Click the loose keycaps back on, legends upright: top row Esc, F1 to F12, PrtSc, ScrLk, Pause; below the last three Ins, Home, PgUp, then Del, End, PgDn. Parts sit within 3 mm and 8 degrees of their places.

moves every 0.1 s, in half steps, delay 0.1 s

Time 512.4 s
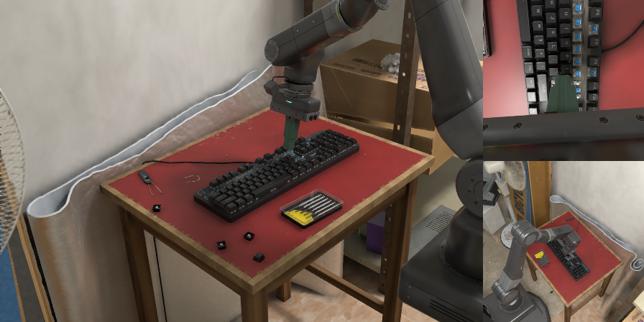C530 R516664541490599489428500569006e566542495

R456502377530492472500
R456504377529492474500
R456508377529494474500
R456512377529494474500
R458514379529494474500
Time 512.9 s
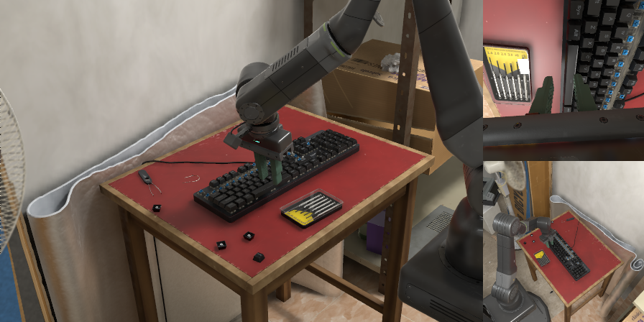C530 R504665509515597518423500564027e555543473

R458516379531494475500
R459520384530494477500
R468522407523496479500
R479520438516498487500
R491512470
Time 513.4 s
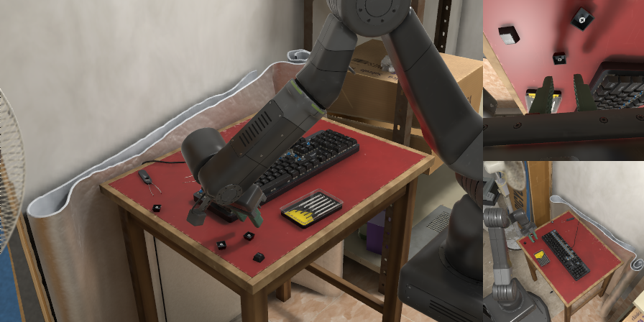C530 R494670482531585542420500560027e539554453

R499504490501500498500
hold
hold
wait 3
R502500504
hold
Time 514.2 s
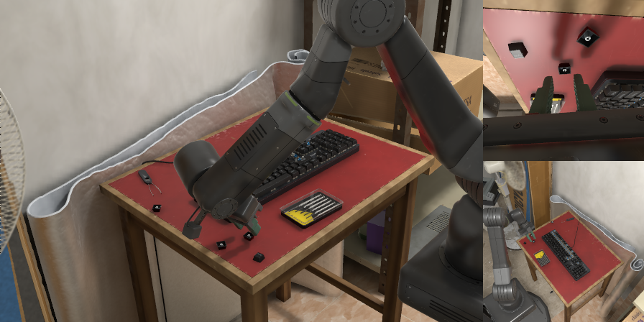C530 R494671481532585542420500560027e538554452

hold
hold
R502510501500498500500
R499522502500496500500
R499526502
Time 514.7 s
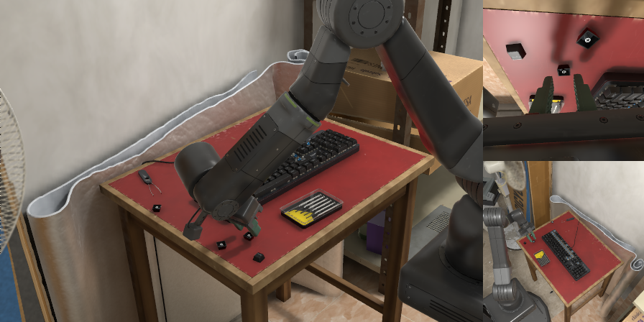C530 R494674481532585543419500559027e537556452

R499520502500498500500
R502512501
hold
hold
R502498501500500500488
hold
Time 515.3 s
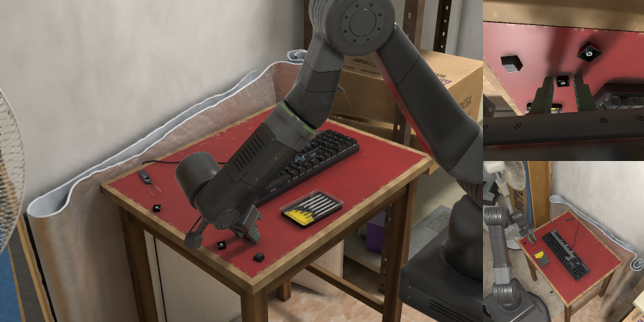C530 R494677481531585543419500558027e535557452

hold
hold
R503498499499500502500
R506494502494500506500
R511488502485500512500
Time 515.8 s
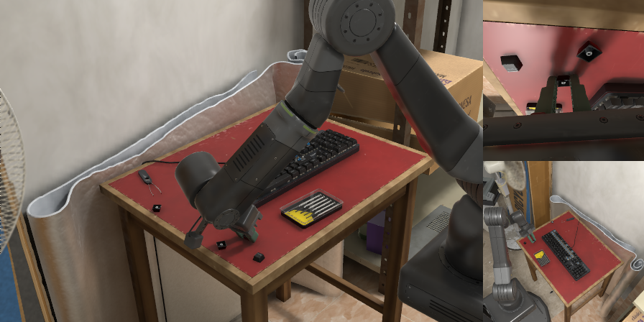C530 R494677481531585543419500558018e536556452

R520486506470500523500
R526488508455500532500
R532490509447500537500
R533494508446500538500
R533496508446500541500
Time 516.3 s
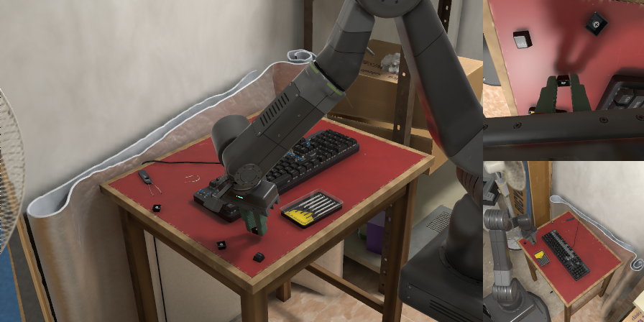C530 R500674483507599509419501558018e554543465

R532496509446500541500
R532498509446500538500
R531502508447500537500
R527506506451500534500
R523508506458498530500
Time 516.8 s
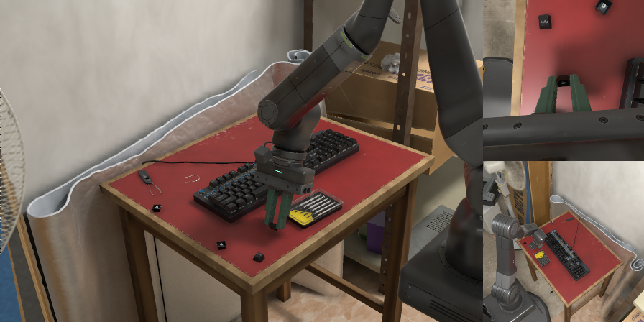C530 R508674486472588462419500559018e561541483

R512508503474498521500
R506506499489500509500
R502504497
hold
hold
